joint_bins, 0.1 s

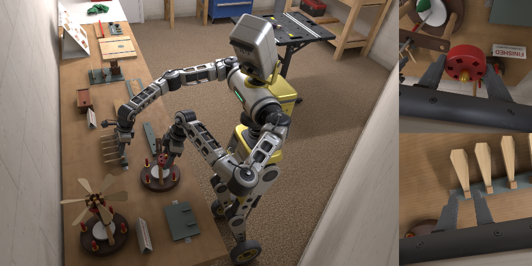R joints 80 11 -85 50 -108 75 39, 627 -89 97, 24 1 -97, 2 -100 0, 26. L joints 84 43 -71 113 75 -95 58, 467 151 235, 34 -5 -94, 14 99 0, 60. Torso joints 466. Base. Camera 636 944 1101, -26 -70 -67, -95 31 5

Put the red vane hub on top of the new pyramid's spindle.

128 128 128 128 128 128 128 59 131 115 127 122 128 125 132 117 128 128 128 128
